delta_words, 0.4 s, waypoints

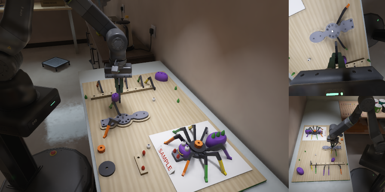R -100 466 709, 0 100 1, -100 0 -9, 7. Base. Camera 1399, 1 57 82, 100 -2 0

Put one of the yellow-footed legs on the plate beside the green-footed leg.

R right 17 down 44 near 12 cw 3 close 7 B499500500
